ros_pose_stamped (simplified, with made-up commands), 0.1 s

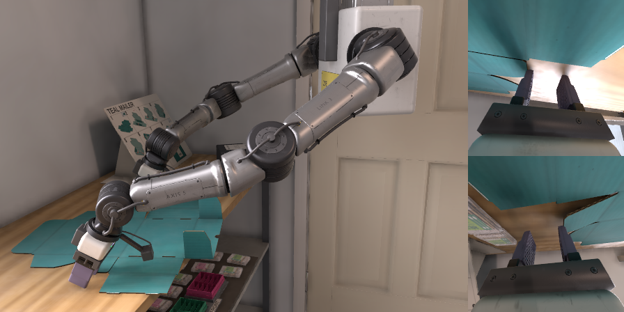R 657 -37 41, 45 -11 -89, 20 98 -1, 42. L 738 377 19, 46 -9 -88, 19 98 0, 43. Base. Camera 518 1241 483, -11 -96 -26, -99 12 -2
right_pose: {position: {x: 0.6566, y: -0.0369, z: 0.0408}, orientation: {x: 0.096, y: 0.966, z: -0.031, w: 0.237}}
right_gripper: {position: 0.0422}
left_pose: {position: {x: 0.7379, y: 0.3774, z: 0.0195}, orientation: {x: 0.095, y: 0.966, z: -0.023, w: 0.240}}
left_gripper: {position: 0.0431}
base: {forward: 0.0000, left: 0.0000, turn_left: 0.000}

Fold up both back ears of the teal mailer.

right_pose: {position: {x: 0.6579, y: -0.0235, z: 0.0564}, orientation: {x: 0.096, y: 0.966, z: -0.025, w: 0.239}}
right_gripper: {position: 0.0443}
left_pose: {position: {x: 0.7377, y: 0.3749, z: 0.0175}, orientation: {x: 0.095, y: 0.966, z: -0.025, w: 0.240}}
left_gripper: {position: 0.0443}
base: {forward: -0.0001, left: 0.0000, turn_left: 0.000}
